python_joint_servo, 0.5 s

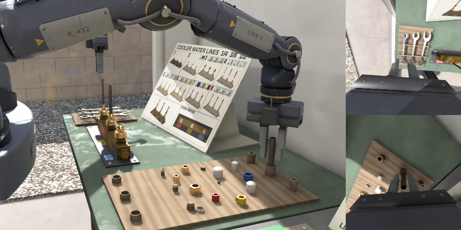R joints 5 72 13 41 -35 70 -28, 671 -200 841, 0 -1 -100, 64 -77 0, 24. L joints 27 24 -10 90 -14 56 -29, 409 492 950, 0 0 -100, 0 -100 0, 24. Torso joints 530. Base. Camera 195 -843 1131, 34 91 -26, 94 -35 1
right.servo_j([0.079, 1.257, 0.223, 0.721, -0.606, 1.230, -0.484])
right.gripper.move(0.024)
left.servo_j([0.472, 0.415, -0.182, 1.563, -0.251, 0.977, -0.511])
left.gripper.move(0.024)
torso.move(0.530)
base.move(0.000, 0.000, 0.000)

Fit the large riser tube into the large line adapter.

right.servo_j([0.079, 1.257, 0.223, 0.720, -0.606, 1.232, -0.484])
right.gripper.move(0.007)
